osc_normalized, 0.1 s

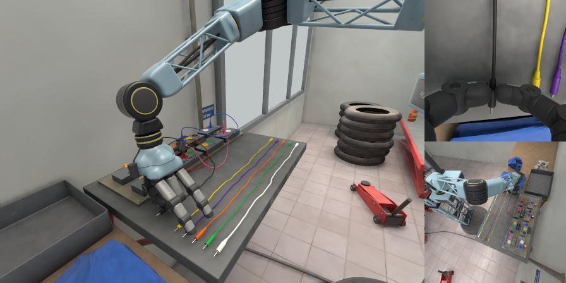R 703 202 22, -14 4 -99, -96 25 14, 2, tips 0 -16 158, 30 113 166, 0 9 160, -30 115 164. Base. Camera 416 526 378, 39 -84 -39, -91 -40 -5

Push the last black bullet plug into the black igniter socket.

[0.015, -0.037, 0.137, -0.011, 0.006, -0.063, 1.00, 0.000, 0.006, -0.005, 0.000, 0.000, 0.000, 0.000, -0.007, -0.006, 0.000, 0.000, 0.000, 0.000, 0.000, 0.000]
